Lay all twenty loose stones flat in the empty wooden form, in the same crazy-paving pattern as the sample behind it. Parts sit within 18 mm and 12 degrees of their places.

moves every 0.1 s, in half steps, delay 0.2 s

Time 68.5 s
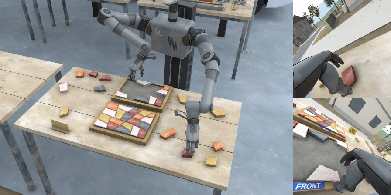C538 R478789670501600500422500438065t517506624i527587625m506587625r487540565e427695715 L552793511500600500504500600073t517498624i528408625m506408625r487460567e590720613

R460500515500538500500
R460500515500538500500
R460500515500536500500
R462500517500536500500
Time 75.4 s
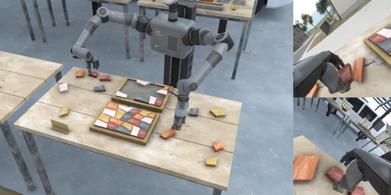C538 R397794703500600500535500594064t517506624i527587625m506587625r487540566e419706748 L538785554500600499522501598051t517488624i527421625m506420625r487458557e609693622

L470498594500512498500
L470498594500512500500e500480510
L467500596502510500500e495482507
L467498596502510500500r500499499
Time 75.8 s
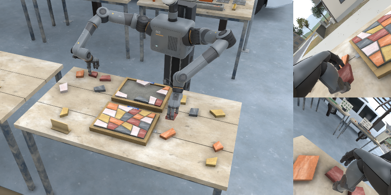C538 R397794703500600500535500594064t517506624i527587625m506587625r487540566e419706748 L531785575500600499530501595051t517488624i527421625m506420625r487458557e610689624

L469500596500510500500
L468498594500510500500
L468498594500512500500
L467498596502512500500
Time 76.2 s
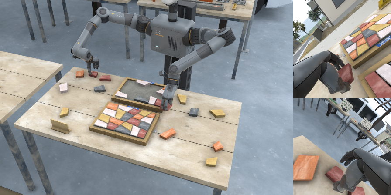C538 R397794703500600500535500594064t517506624i527587625m506587625r487540566e419706748 L524785596500600499537501593051t517488624i527421625m506420625r486457556e608687624

L467500597502510500500
L469500596500510500500e449484492
L470500594500512500500
L468498594500512500500
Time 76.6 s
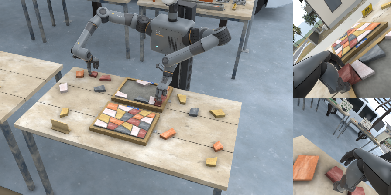C538 R397794703500600500535500594064t517506624i527587625m506587625r487540566e419706748 L517785617500600500545501590051t517488624i527421625m506420625r486457556e599685623

L467498596502510498500
L467498596502510500500
L467498596500512500500
L470500592500512500500
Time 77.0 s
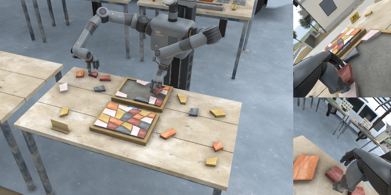C538 R397794703500600500535500594064t517506624i527587625m506587625r487540566e419706748 L510784638500600500552500586051t517488624i527421625m506420625r486457556e584683621

L475504575500508500500
L483506556502506500500e440502513
L489506535502504500500e462502509
L495504517
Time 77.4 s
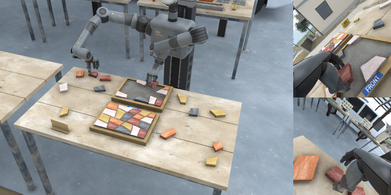C538 R397794703500600500535500594064t517506624i527587625m506587625r487540566e419706748 L505785655500600500557500582051t517488624i527421625m506421625r486457556e568684623

hold
hold
L500498500
hold
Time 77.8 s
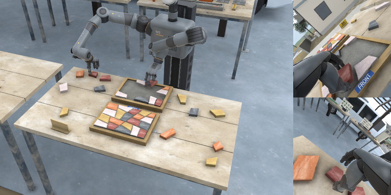C538 R397794703500600500535500594064t517506624i527587625m506587625r487540566e419706748 L504786657500600500558500582051t517488624i527421625m506421625r486457556e565684624

hold
R502514500t500502500i500498500m500497500 L498504502
R502528500t500505500i500496500m500495500 L497510504
R502528500m500495500 L497514504
R500520500t500504500i500496500m500495500 L500514502
